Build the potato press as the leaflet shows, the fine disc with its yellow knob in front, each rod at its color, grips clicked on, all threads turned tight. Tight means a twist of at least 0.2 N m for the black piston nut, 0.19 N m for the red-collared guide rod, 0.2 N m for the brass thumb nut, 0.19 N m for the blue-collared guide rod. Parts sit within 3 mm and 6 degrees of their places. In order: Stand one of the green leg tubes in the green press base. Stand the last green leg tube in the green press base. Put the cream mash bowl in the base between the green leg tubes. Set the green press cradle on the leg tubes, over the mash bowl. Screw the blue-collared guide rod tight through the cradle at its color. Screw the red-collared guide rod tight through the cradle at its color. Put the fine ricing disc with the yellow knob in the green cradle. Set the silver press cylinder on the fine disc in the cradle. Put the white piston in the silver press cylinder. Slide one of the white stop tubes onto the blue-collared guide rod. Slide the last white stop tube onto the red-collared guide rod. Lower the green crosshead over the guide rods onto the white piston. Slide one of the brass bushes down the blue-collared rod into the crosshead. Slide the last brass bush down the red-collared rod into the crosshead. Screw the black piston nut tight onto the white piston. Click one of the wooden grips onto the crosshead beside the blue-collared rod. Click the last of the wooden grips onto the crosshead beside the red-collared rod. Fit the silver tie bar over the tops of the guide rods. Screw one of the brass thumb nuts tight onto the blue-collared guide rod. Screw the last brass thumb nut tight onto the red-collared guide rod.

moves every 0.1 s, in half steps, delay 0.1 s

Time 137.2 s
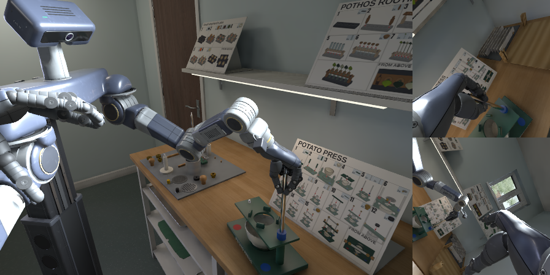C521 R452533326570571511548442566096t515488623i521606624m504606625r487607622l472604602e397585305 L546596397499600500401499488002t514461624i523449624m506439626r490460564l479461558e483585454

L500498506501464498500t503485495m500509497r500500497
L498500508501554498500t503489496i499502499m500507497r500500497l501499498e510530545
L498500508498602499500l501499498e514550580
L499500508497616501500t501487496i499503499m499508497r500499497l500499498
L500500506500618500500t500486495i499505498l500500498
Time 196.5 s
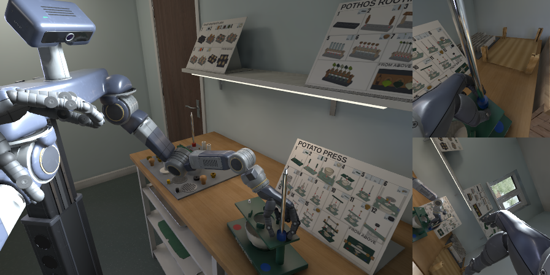C521 R451532326570571511548442566096t515488623i521606624m504606625r487607622l472604602e397585305 L546634398500588453400499499032t516477624i524429625m506429625r490460566l479461559e464614473

Lt500495500i500504500m500504500
Lt500495500i500504500m500499500
Lt500496500i500504500
L497498503t500501500i500502500
Lt501490497i499504499m500506499r500500499
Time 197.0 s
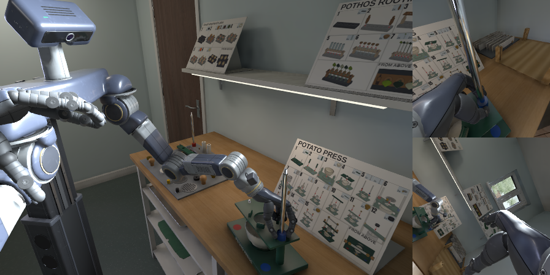C521 R452532326570571511548442566096t515488623i521606624m504606625r487607622l472604602e398585305 L546634398506588453401500488023t515470625i524434626m506431625r490460566l479461559e464614472

Lt502478492i498511496m500513496r500500497l500500498
Lt504467485i497517494m499517493
Lt503473489i498514495m499513495r500500497l501500497
L499498504500510500500t502475490i498513496r500500497
L501500504500534500500l501499498e518488521
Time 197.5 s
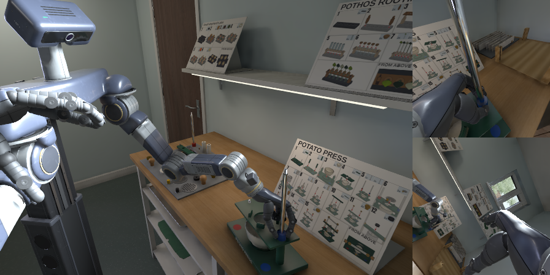C521 R452533326570571511548442566096t515488623i521606624m504606625r487607622l472604602e397585305 L546634398505588454401500490018t516468624i524436625m506434625r490460562l479461556e464614473

L503500503499556502500r500500497l500500498
L503500503499564502500t501471488i498515495m500513495l500500498
L502500501500564500500t499468485i497517494m500514494r500499497l500500498
L502498501498564499500t498464482i497518493m501515494l500499498
L500496500498554499500t495464482m501514495r500499498l500499498
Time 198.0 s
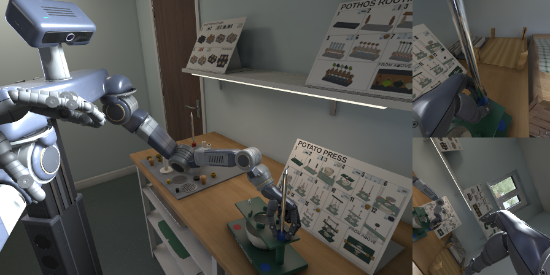C521 R452532326570571511548442566096t515488623i521606624m504606625r487607622l472604602e397585305 L547635398481589458409499541016t522468624i523437625m505436623r490459558l479460553e473606477

L501496504498530499500
Lt494466483i498513495r499499499l500499499
L499494508
hold
Lt492467483m500516494r500499499
